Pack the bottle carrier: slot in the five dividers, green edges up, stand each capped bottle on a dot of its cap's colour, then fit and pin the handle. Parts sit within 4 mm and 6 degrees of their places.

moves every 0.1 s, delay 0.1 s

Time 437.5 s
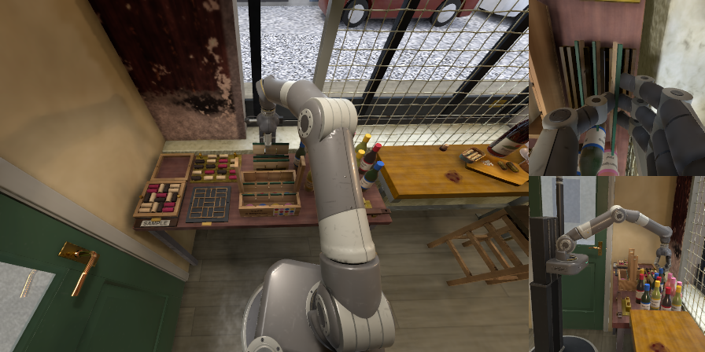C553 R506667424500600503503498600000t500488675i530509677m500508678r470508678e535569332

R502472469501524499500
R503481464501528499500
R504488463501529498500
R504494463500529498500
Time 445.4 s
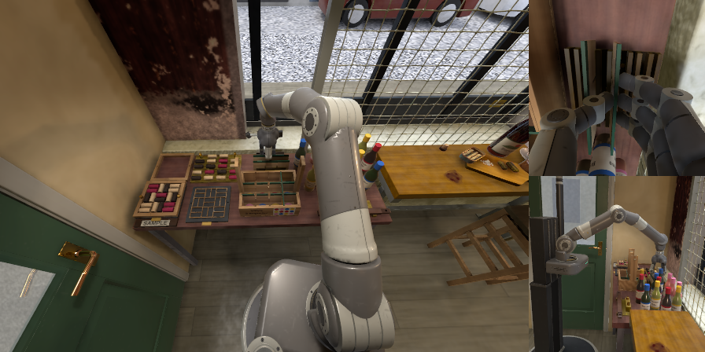C553 R506686418500600501497499600000t500486675i530508678m500508677r470508677e538572334

R500495499t500534480i500480491r500484492
R500488500t500533480
R500478500
R500469499i500480490
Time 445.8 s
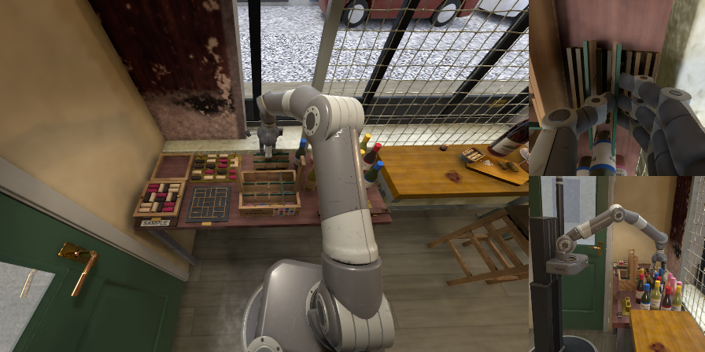C553 R506681418500600502497498600000t500487675i530508678m500508677r470508677e538569333

R499460494500496500500
R499455488501492500500
R498462478501484500500
R498472468501475499500
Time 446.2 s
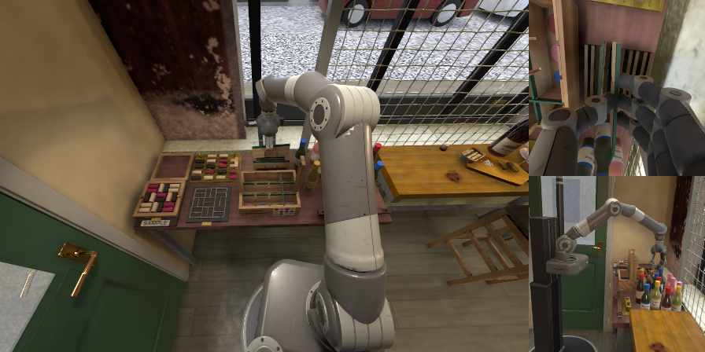C553 R506663413500600503483497598000t500487675i530508678m500508677r470508677e540558324

R498482463501472499500
R497489462501471500500e514475473
R496494462501471500500e514479474
R496496462501472500500e511481474
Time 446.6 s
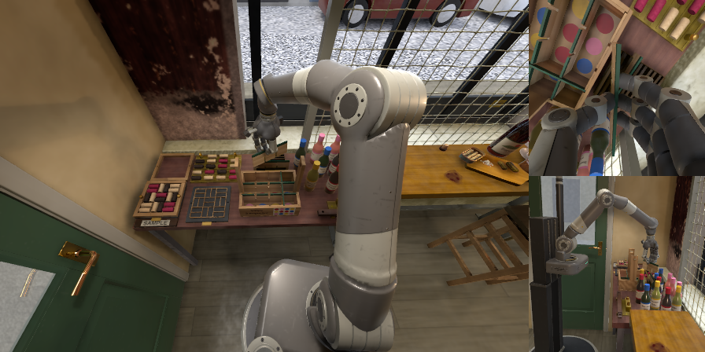C553 R504657396498600506442494581000t500487675i530508678m500508677r470508677e545546311

R495498462501472500500e510482475
R495499462501471501500
R494500463501471501500
R493501464501472501500
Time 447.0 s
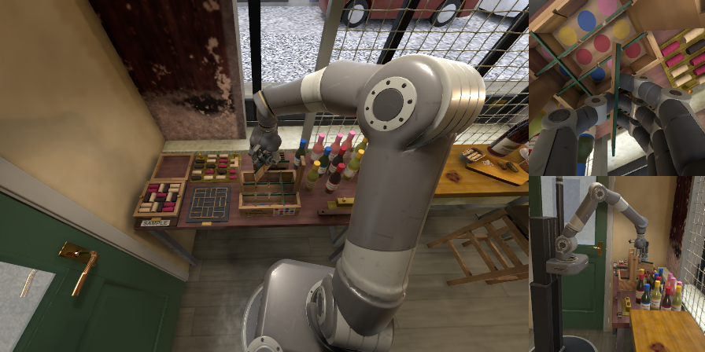C553 R502657379495600507413492548000t500487675i530508678m500508677r470508677e549539300

R490503464501472502500
R488505467500472502500
R485508476500475501500
R483511485500481501500
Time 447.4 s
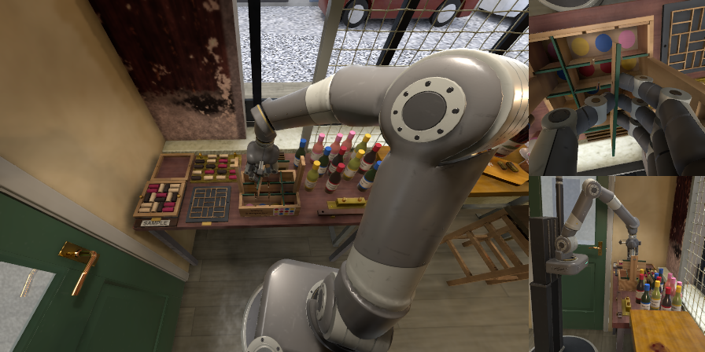C553 R496659365490599506401489508000t500487675i530508678m500508677r470508677e550536294

R488512493500489501500
R495510499500495501500
R499505501
hold
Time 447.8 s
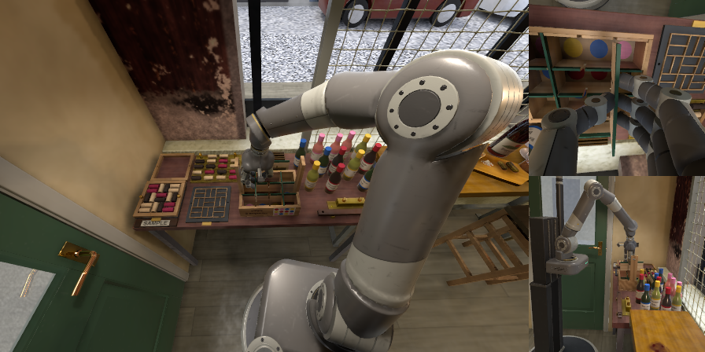C553 R492663363488599505401488497000t500487675i530508678m500508677r470508677e551537297

R500500500
hold
R500501500
R500504499499501500500
R500506498498501501500t500532481i500479490
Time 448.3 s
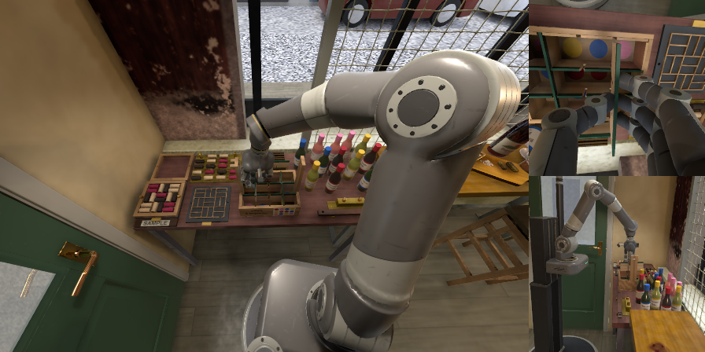C553 R492664363488599505401488497000t500487675i530508678m500508677r470508677e551538298

R500507498
R500506498
R500505498
R500505498499500500500
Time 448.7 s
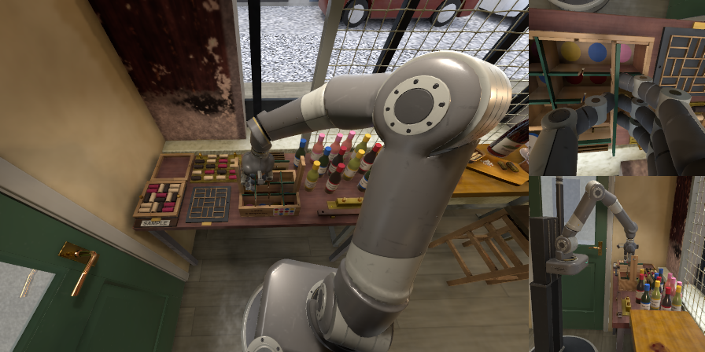C553 R492667362487599503401487498000t500487675i530507678m500508677r470508677e551539299

R500506500497500500500
R500509502496500501500
R500512502497500501500
R500516501
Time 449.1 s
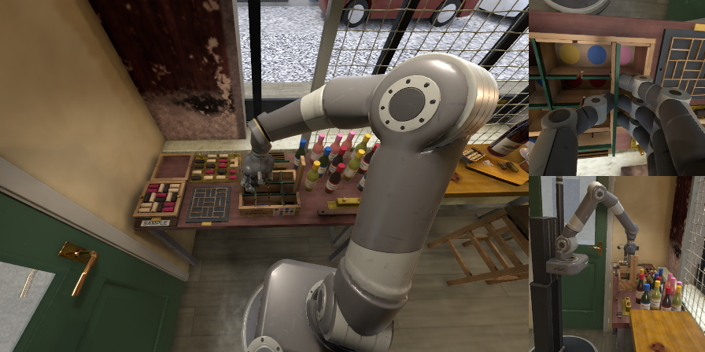C553 R492670363486599499401486499000t500487675i530508678m500508677r470508677e552541304

R499522500499500500500
R500527500
R500527501
R500524500
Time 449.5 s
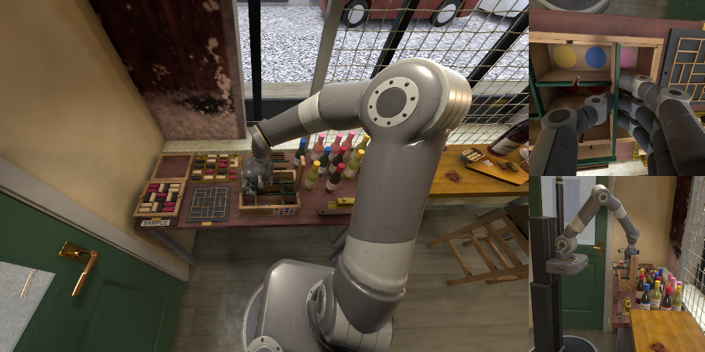C553 R492679363486599498401486499000t500487675i530508678m500508677r470508677e552546311

R500518500
R500513500
R501508500
hold
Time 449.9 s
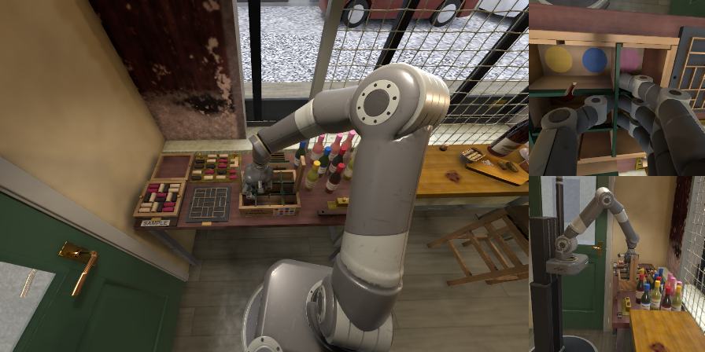C553 R492686363486599498401486499000t500487675i530508678m500508677r470508677e551548314

Rt500531482i500479489
hold
Rt500524487i500484492m500486494r500487494
Rt500509496i500494497m500495498r500496498
R501501500t500499500i500501500m500501500r500501500
R501497500t500498500i500502500m500502500r500502500
R500490500t500497500i500502500m500502500r500502500
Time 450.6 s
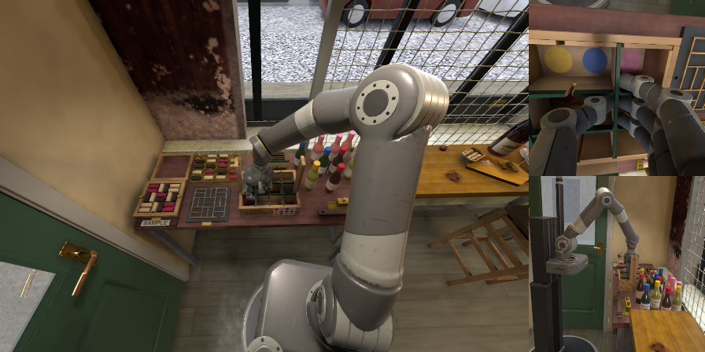C553 R492685363486599498401486499002t500485675i530510678m500510678r470511677e551548313

R503480500500502500500
R508475501500506499500t500498500i500502500m500502500r500502500
R518479505500516499500t500499500i500505500m500504500r500503500
R527486510500525498500m500504500r500503500
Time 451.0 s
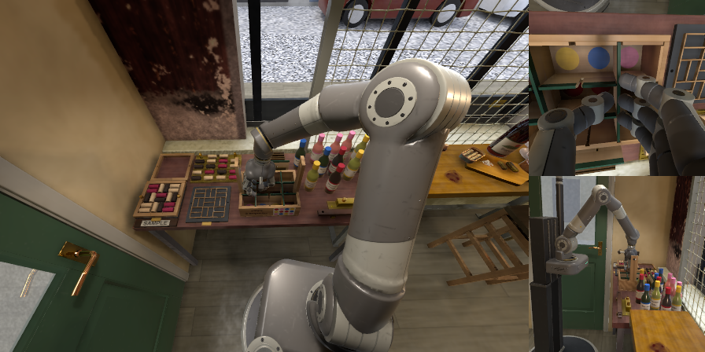C553 R496676364487599500401487511006t500483675i530513678m500513678r470513677e552543306

R530492519500530498500t500499501r500503501
R525496528499533498500m500502500
R518499536499533497500
R511501540499533497500
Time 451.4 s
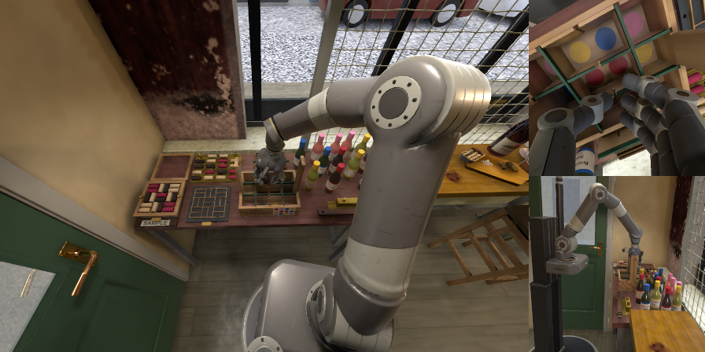C553 R507674376491600504418491557010t500482676i530516678m500516678r470515678e550542306

R505501541499534497500
R501502541498534497500
R497502542498533498500
R496502541499532498500
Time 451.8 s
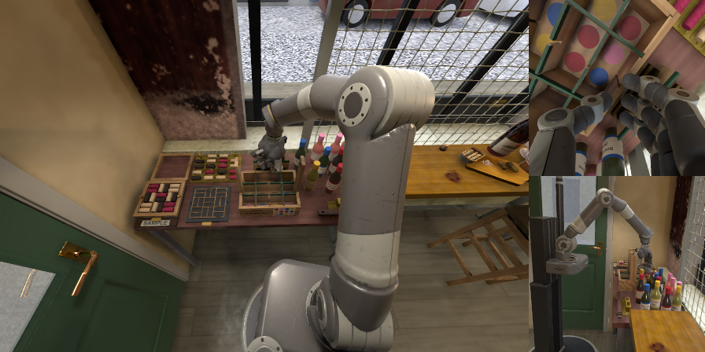C553 R509675394497600503457496590011t500482676i530516678m500516678r470515678e543550316

R495502536499529498500
R495502530499524499500
R496501521500517500500
R498501512500510500500
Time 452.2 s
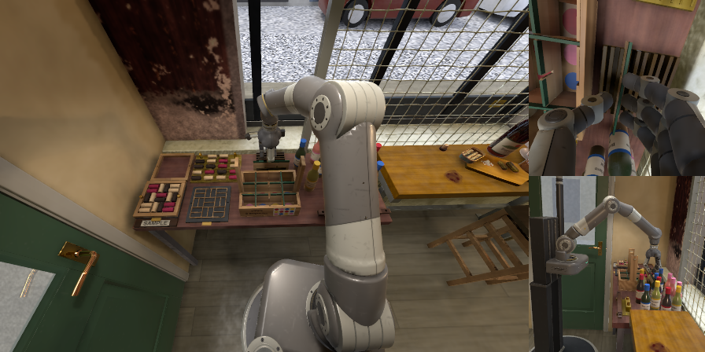C553 R507675407500600501493499600011t500482676i530516678m500516678r470516678e537559324

R499500504
hold
R500500500501500500500
hold
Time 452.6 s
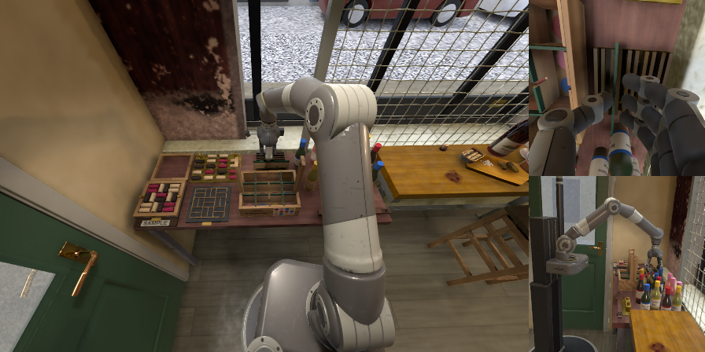C553 R507676409500600501497499600011t500482676i530516678m500516678r470516678e536560326

hold
R500504500
R500510500
R500518499
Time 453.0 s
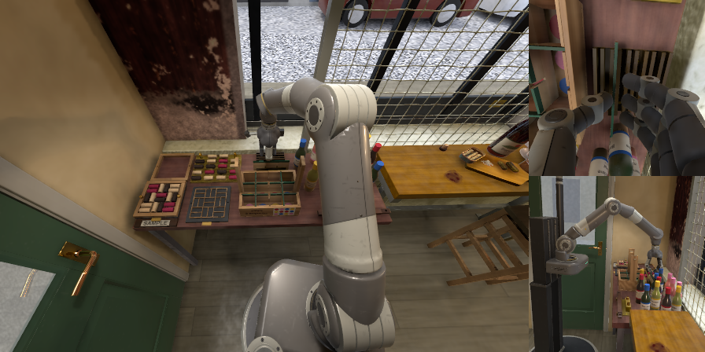C553 R507678409500600502497498600011t500482676i530516678m500516678r470516678e536561326

R500522500
R500519502
R500512503t500505500i500496500m500496500r500496500
Ri500495500r500495500
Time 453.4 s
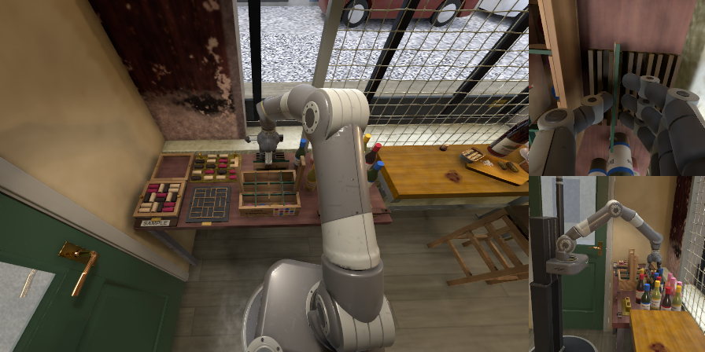C553 R506686409500600502497498600009t500483676i530515678m500515678r470515678e535565329

R501501500t500505500i500495500m500496500r500494500
Ri500495500m500495500r500494500
Rt500500499i500499500r500498500
Rm500495500r500500499
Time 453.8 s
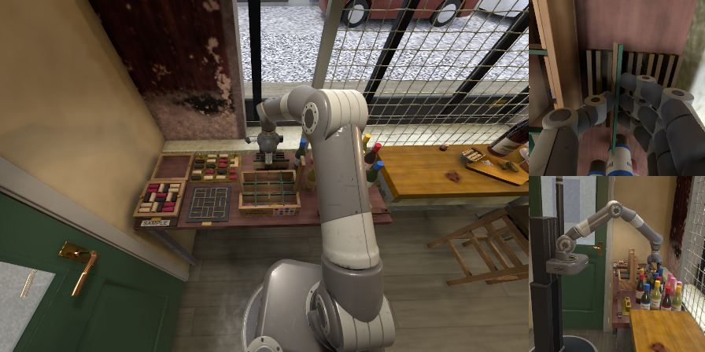C553 R507686410500600502497498600002t500486676i530511679m500510678r470510679e535565329

Rt500515494i500493497m500495498r500492497
Rt500528486i500485493m500489494r500485493
Rt500537478i500480491m500483491r500480491
R500499500i500480491m500482491
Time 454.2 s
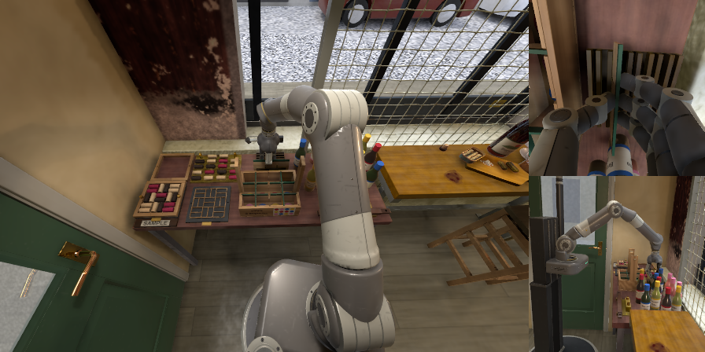C553 R507686410500600502497498600000t500488675i530510678m500509678r470509678e536565329

R500494500t500534479r500480490
R500487500
R500475499t500533479
R500466497500498500500
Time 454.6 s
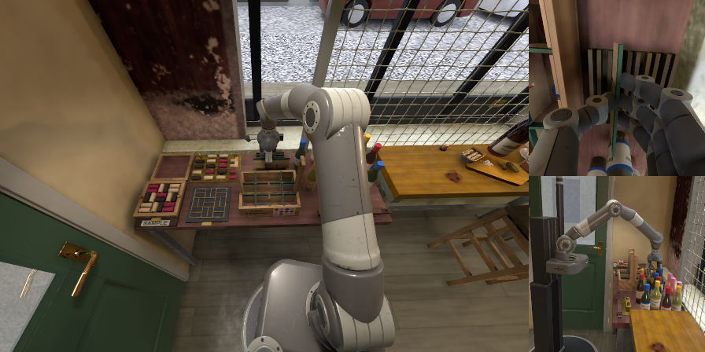C553 R507680409500600502497498600000t500489675i530509678m500509678r470509678e536562327

R500460488500489500500
R500460479501480499500
R500467473502474499500
R501476469501470500500
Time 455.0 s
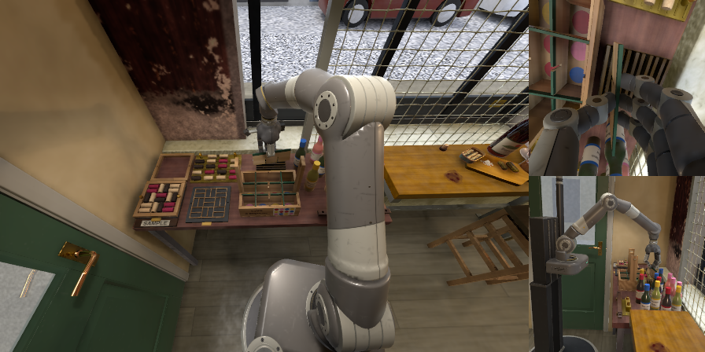C553 R507664402500600504470496595000t500489675i530510678m500509678r470509678e539550316

R501484468501469500500
R501488468501470500500e515482475
R500491468501470500500
R501493469501469500500
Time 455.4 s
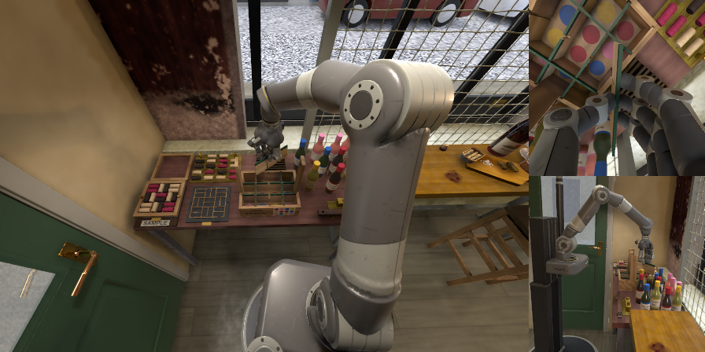C553 R507657387497600507430493571000t500489675i530510678m500509678r470509678e545541304

R501494469501469501500
R501496469501470501500
R501499469501470501500
R500502469500470501500
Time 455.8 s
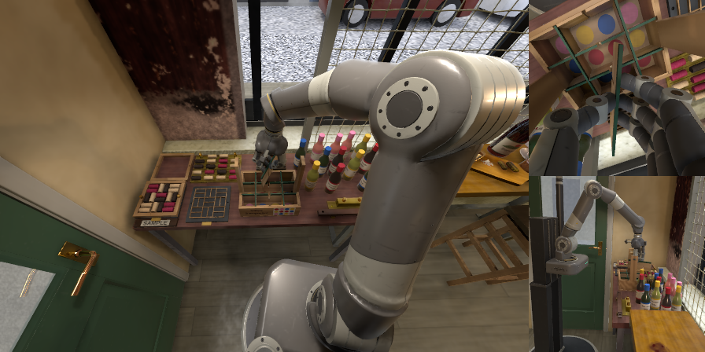C553 R507656373493600507405491531000t500489675i530510678m500509678r470509678e549535293

R500509472500473501500
R501515477500477501500
R501516487500486501500
R500513495
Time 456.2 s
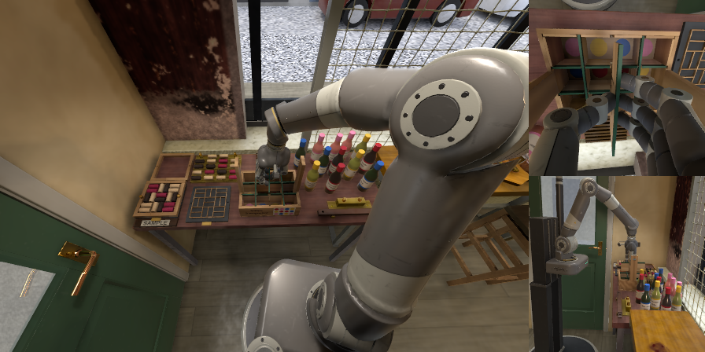C553 R507661364490599505401490497000t500489675i530510678m500509678r470509678e551534289

R500508499
R500502500500500500500
hold
hold
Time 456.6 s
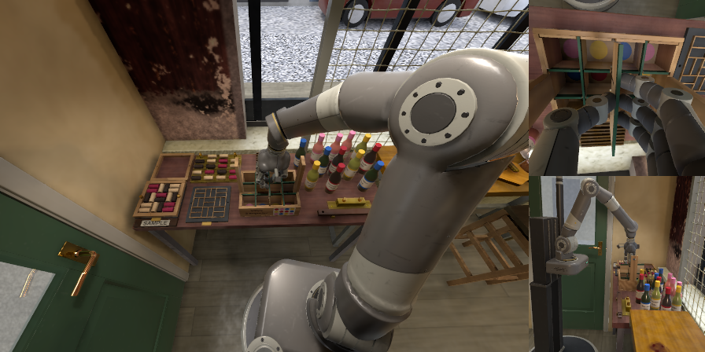C553 R507663363489599505401490497000t500489675i530510678m500509678r470509678e551534291

R501504500499500501500
R502507500499499502500
R502508500t500532480i500480490m500482490r500479490
R501506498500500501500
